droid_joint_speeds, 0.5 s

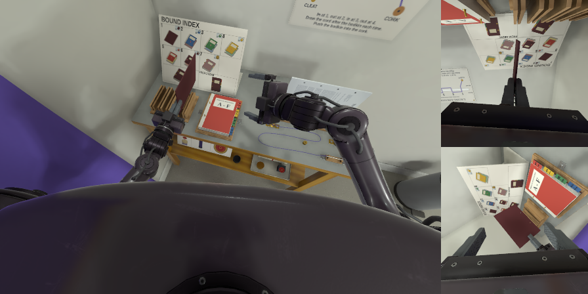R joints 7 34 -15 127 -49 -37 -9, 502 -65 280, 67 56 -50, -60 0 -80, 110. L joints -17 28 -18 103 14 8 14, 547 208 167, 98 -20 0, 20 97 14, 2. Torso joints 778. Base. Camera 114 5 707, 42 3 -91, 8 -100 0

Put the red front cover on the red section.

[0.00, 0.00, 0.00, 0.00, 0.00, 0.00, 0.00, 0.00, 0.09, -0.01, -0.37, -0.01, 0.32, -0.03, -1.07, 1.00, 0.000, 0.000, 0.000, 0.000]
